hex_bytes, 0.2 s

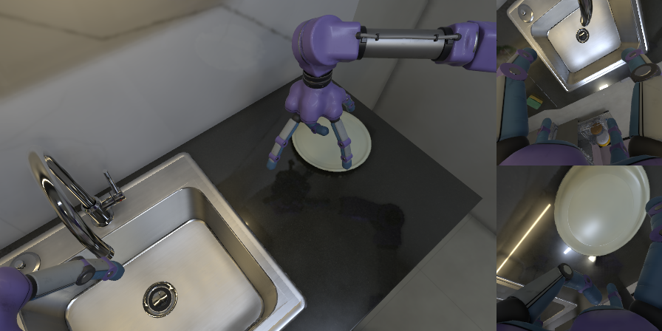R 173 659 486, 12 99 -11, 62 -16 -77, 56, tips 0 34 120, 139 0 161, 0 109 179, -139 0 161. L -226 404 8, 0 100 0, 60 0 80, 195, tips 0 110 179, 110 0 179, 0 -110 179, -110 0 179. Camera 1565, 1 85 52, 100 -1 0

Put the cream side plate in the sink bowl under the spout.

A0E7D08BC65E81373FB65800800800800800800800800800800800800800800800800800800000800800800800800800800800800800800800
